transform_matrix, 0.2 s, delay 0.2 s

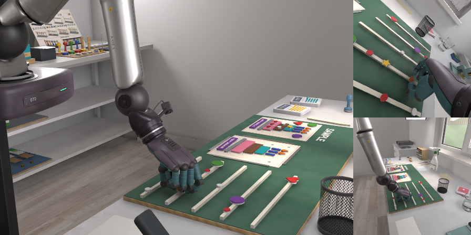R 522 -8 768, 0 0 -100, 99 -17 0, 11, tips 17 28 107, 17 65 108, 6 43 75, -10 40 66, -21 39 59. Camera 871 -883 1216, -36 89 -28, 93 37 -1
matrix: 0.166 0.986 0.001 0.522 0.986 -0.166 -0.001 -0.008 -0.001 0.001 -1.000 0.768; gripper: 0.011; thumb: 0.017 0.028 0.107; index: 0.017 0.065 0.108; middle: 0.006 0.043 0.075; ring: -0.010 0.040 0.066; little: -0.021 0.039 0.059

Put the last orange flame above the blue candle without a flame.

matrix: 0.166 0.986 0.001 0.524 0.986 -0.166 0.000 -0.007 0.000 0.001 -1.000 0.768; gripper: 0.007; thumb: 0.017 0.027 0.107; index: 0.018 0.058 0.108; little: -0.021 0.039 0.060
